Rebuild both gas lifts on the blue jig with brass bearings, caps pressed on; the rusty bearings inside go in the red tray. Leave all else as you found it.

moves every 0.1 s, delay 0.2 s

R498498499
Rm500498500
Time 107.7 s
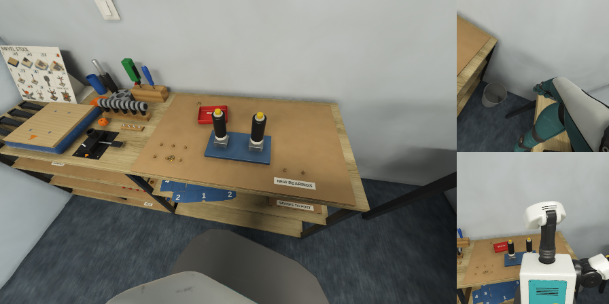C554 R662565288500600500538500593096t515488623i521606624m504606625r487607622l472604602e612508197 E523548

Ri498500500m500481499r500489501l500498501
Ri496500500m500456485r500458494l502476507
Ri495500500m502444462r502436467l506446496
Rm502457456r503448447l507438468
Ri498500500m502481468r502476454l504461454
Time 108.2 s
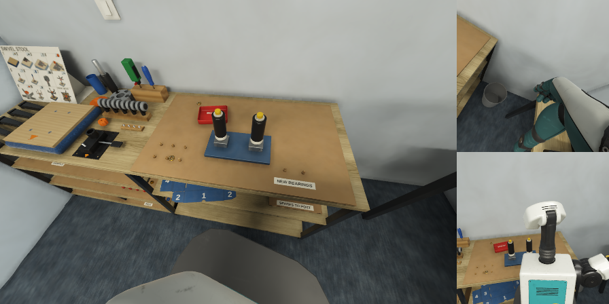C554 R662565288500600500538500593092t515488623i519606624m504585623r487592623l472599605e612508197 E523548

Rm501495486r501496475l502487462
Rm500499493r500500493l500501483
Rm500500495
R498495499r500500498l501500498
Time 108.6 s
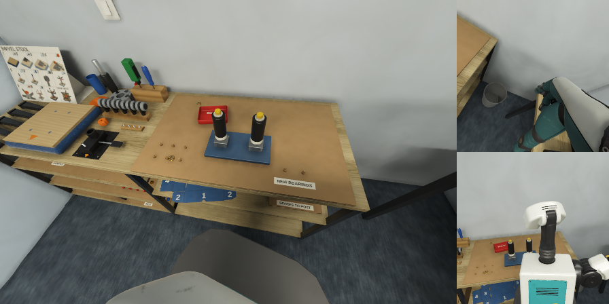C554 R662565288500600500538500593071t515488623i516605624m506544579r490540570l478539566e612508197 E523548

R498486499e499489500
R498477498501500499500e497478501
R498471498e496469503
R498475499500500500500e496468507
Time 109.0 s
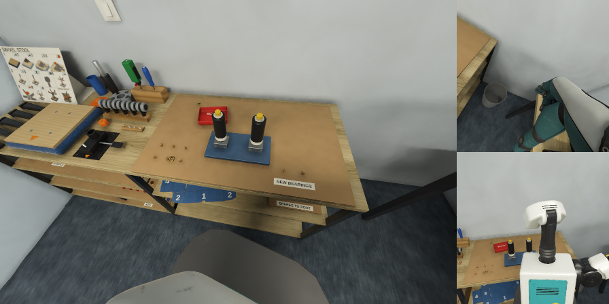C553 R662564289500600500538500592072t515488623i516605624m506544574r490540566l479539560e611508197 E523548

R498481500e497471508
R499489501e499479507
R499496501499500500500
R499500500
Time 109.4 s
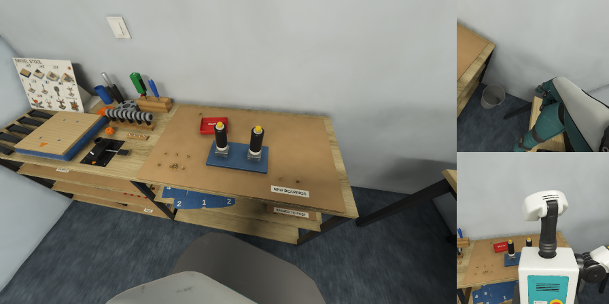C551 R664565293500600501538499592072t515488623i516605624m506544574r490540566l479539560e611506204 E523548

hold
hold
hold
B500502501
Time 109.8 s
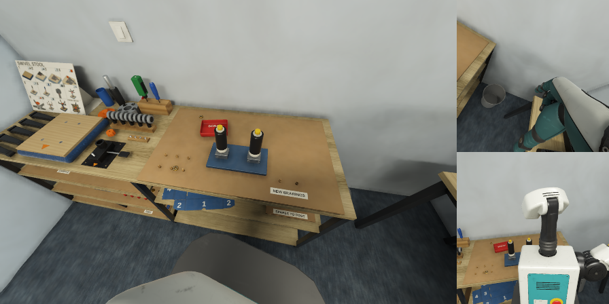C551 R664567294500600500538500592072t515488623i516605624m506544574r490540566l479539560e611505205 E523548

B501508508
B503519518
B505531528
B506541537
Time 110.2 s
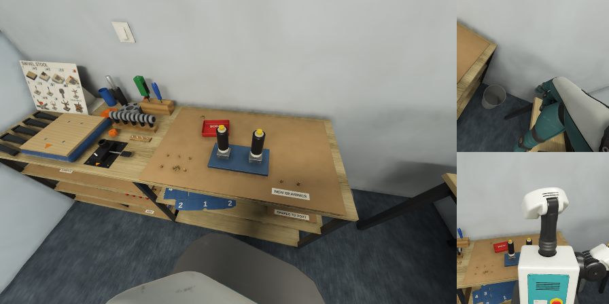C551 R664567294500600500538500592072t515488623i516605624m506544574r490540566l479539560e610505205 E523548

B506550545
B507558552
B507562557
B507566561
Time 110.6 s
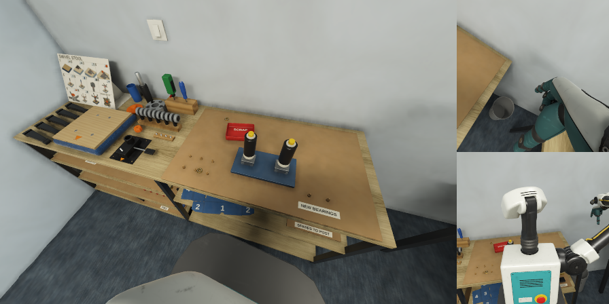C551 R663567294500600500538500593072t515488623i516605624m506544574r490540566l479539560e612504202 E523548

B507567562
B508566561
B507563558
B507559554
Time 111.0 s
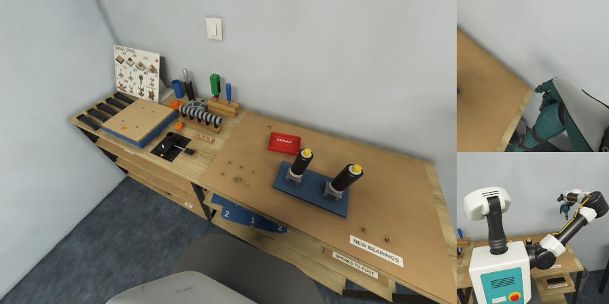C551 R664567294500600499538501592072t515488623i516605624m506544574r490540566l479539560e613504200 E523548

B506552548
B505543540
B504534531
B503522521
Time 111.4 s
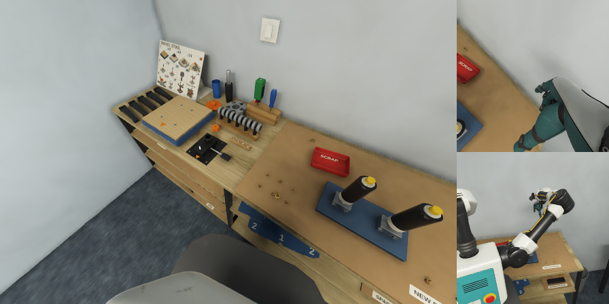C551 R665567293500600499538500592072t515488623i516605624m506544574r490540566l479539560e612505204 E523548

B502510510
hold
hold
hold
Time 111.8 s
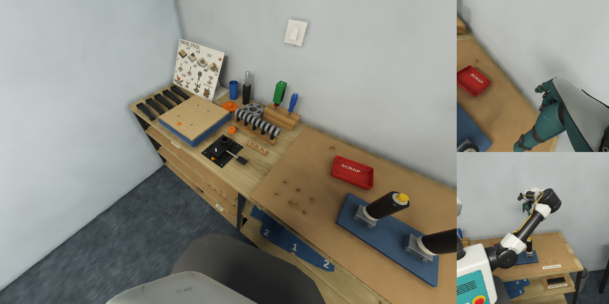C551 R665567293500600499538500592072t515488623i516605624m506544574r490540566l479539560e613505204 E523548

hold
hold
hold
hold
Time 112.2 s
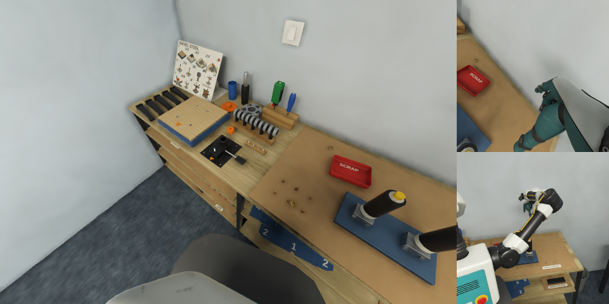C551 R664567294500600500538500592072t515488623i516605624m506544574r490540566l479539560e611505205 E523548

hold
E497500
E481499
E453497
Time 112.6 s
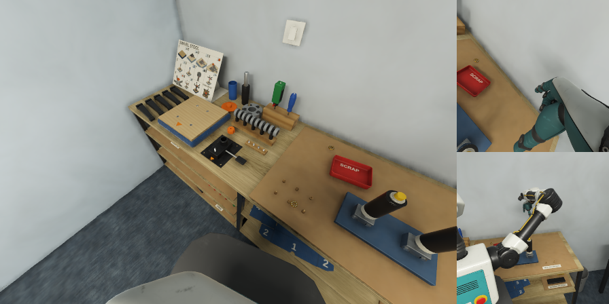C551 R664567294500600500538500592072t515488623i516605624m506544574r490540566l479539560e611504205 E523548

E420494
E388492
R498498499 E364490
E349489
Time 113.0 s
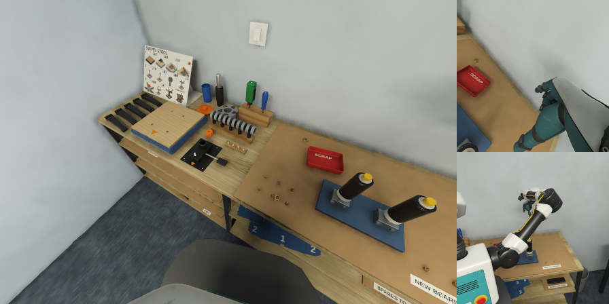C551 R647567326500600500518500598072t515488623i516605624m506544574r490540566l479539560e614505229 E511547

E346489
E352490
E371491
E399493
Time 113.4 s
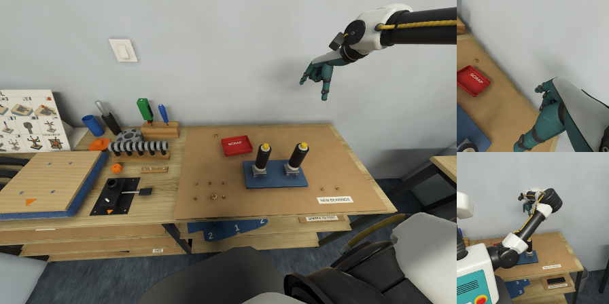C548 R576568388500600500464500593072t515488623i516605624m506544574r490540566l479539560e598505287 E479544

E433495
hold
hold
hold
